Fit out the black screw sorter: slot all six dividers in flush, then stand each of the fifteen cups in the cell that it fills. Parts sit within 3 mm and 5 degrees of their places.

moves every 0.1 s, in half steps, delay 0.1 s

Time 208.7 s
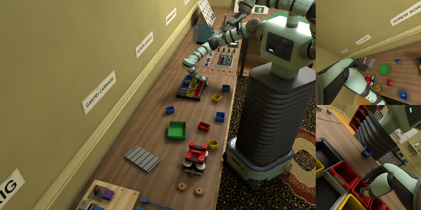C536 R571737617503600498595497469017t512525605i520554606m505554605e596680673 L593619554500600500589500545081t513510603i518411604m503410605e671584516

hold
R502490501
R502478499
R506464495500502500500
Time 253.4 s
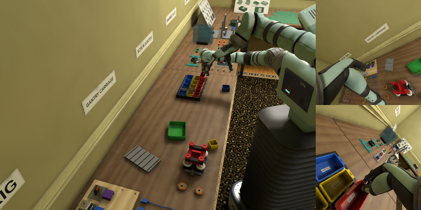C536 R579728655501600493519507598000t512532605i520545605m504542605e645680607 L560619462500600500598500520081t513510603i518411604m503410605e625584404

hold
hold
R504502501498498501500
R503506503496496501500
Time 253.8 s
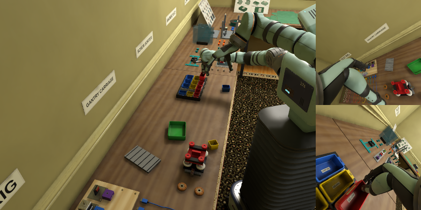C536 R579728655501600493518507598000t512532605i520545605m504542605e645680607 L560619462500600500598500520081t513510603i518411604m503410605e625584404

R503508503
R502508501
R501510498
R503512497
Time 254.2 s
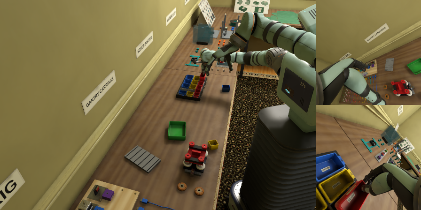C536 R579730655501600491517509598000t512532605i520545605m504542605e645680607 L560619462500600500598500520081t513510603i518411604m503410605e625584404

R503512497
R502512499500498500500
hold
R502502499
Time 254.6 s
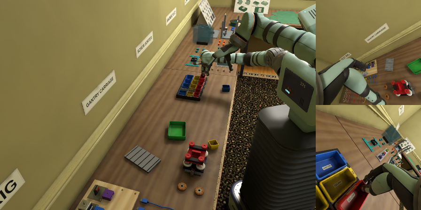C536 R579733655501600491516509598000t512532605i520545605m504542605e645681606 L560619462500600500598500520081t513510603i518411604m503410605e625584404

hold
hold
R502504499
R502508499
R501514498
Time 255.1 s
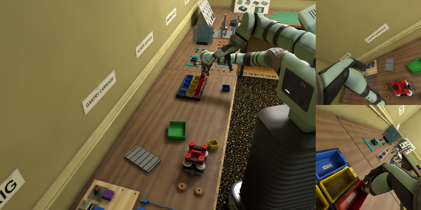C536 R580733655501600491516509598000t512532605i520545605m504542605e645682606 L560619462500600500598500520081t513510603i518411604m503410605e625584404

R501518498t499509497i499497499m500495497
R502516499t500503499i500499500m500498499
R502510499t500499500i500501500m500501500
Rt500499500i500501500m500501500
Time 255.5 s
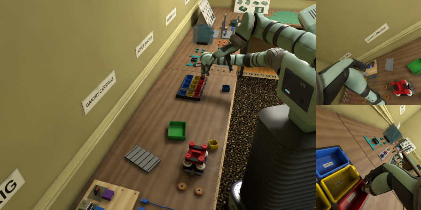C536 R579737655501600491516509598000t512531605i520545605m504543606e644683606 L560619462500600500598500520081t513510603i518411604m503410605e625584404

Rt500498500i500502500m500502500
R502502499t500498500i500503500m500503500
Rt500495500i500507500m499508500
R502502499i501510501m500512500
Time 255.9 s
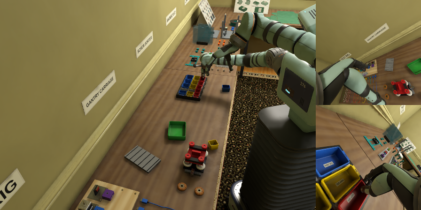C536 R579737655501600491516509598004t512529605i519547604m504545605e644683605 L560619462500600500598500520081t513510603i518411604m503410605e625584404

Ri501511501m501512500
R502492499i500510501m501509500
R502480499i500508501m501505500
R498464491500498500500i500500501m501498500
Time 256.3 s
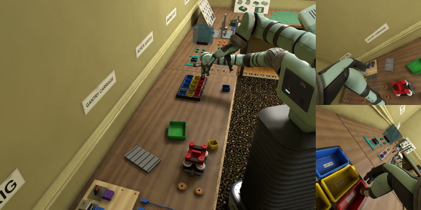C536 R579736655501600491516509598020t512525605i520558605m505558605e644683606 L560619462500600500598500520081t513510603i518411604m503410605e625584404

R495452480500494500500i500495500m500496500
R487458450501484502500m500496500
R478474419501472502500
R472490396501462502500
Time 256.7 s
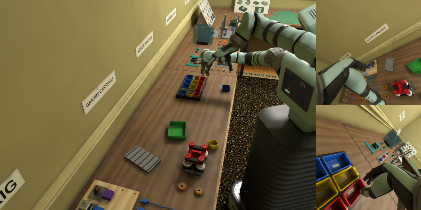C536 R577727647500600492507508599017t512525605i520555606m505554605e647681607 L560619462500600500598500520081t513510603i518411604m503410605e625584404

R467500384501458502500e514508496
R467502380499458504500
R467502380499456504500
R466502382499458504500
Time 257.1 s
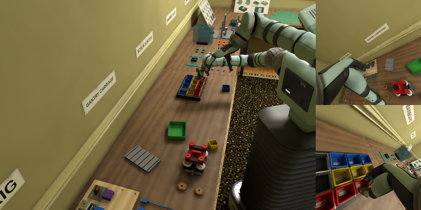C536 R569726623501600494476506597017t512525605i520554605m505554605e650683606 L560619462500600500598500520081t513510603i518411604m503410605e625584404

R467502386499462502500
R467504384499462502500
R467504380499462504500
R465502377499464502500
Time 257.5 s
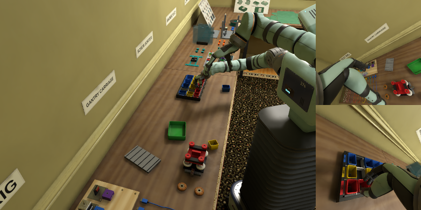C536 R562727597501600495448505585017t512525605i520554605m505554605e646687603 L560619462500600500598500520081t513510603i518411604m503410605e625584404

R465500377499466502500
R466502382499466502500
R467502384499468502500
R466502384499468502500
